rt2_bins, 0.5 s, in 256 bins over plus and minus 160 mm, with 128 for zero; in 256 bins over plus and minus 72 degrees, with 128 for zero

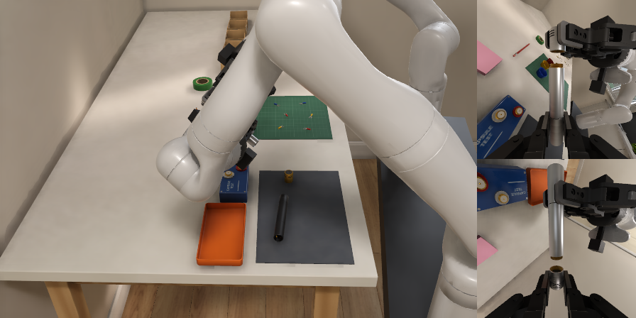R 558 -13 210, 51 77 -38, -27 57 78, 19. L 479 49 154, -9 -92 -38, -57 -26 78, 19. Camera 294 931 730, 18 -80 -58, -98 -19 -4

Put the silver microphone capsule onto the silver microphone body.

0 127 129 128 128 127 128 255 128 128 128 128 128 128 254
